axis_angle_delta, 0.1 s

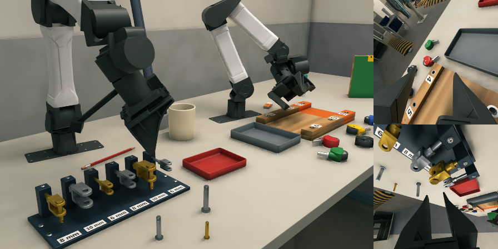R 401 -213 931, 22 49 -84, -94 34 -5, 30. L 270 341 928, 83 -32 -46, -56 -47 -68, 75. Camera 994 -498 1197, -80 51 -32, 53 85 0

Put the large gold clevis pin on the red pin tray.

right position: 0.2 0.1 -0.6; rotation: 0.34 -0.16 -0.93 0.9
